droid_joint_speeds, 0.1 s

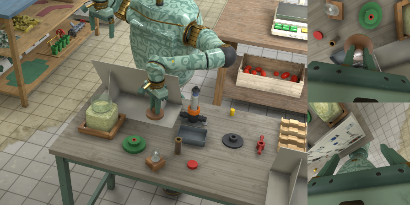R joints 143 29 -95 103 -91 119 -146, 400 -98 1173, 0 0 -100, 0 -100 0, 110. L joints 124 54 -110 98 136 -105 57, 516 312 992, 0 0 -100, -30 -96 0, 23. Torso joints 262. Base. Camera 1589 1124 2009, -64 -49 -59, -62 78 3

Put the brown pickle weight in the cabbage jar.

[0.00, 0.01, 0.00, 0.00, 0.00, 0.00, -0.01, 0.00, 0.01, -0.67, 0.04, -0.26, 0.09, 0.09, 0.40, 1.00, 0.000, 0.000, 0.000, 0.00]
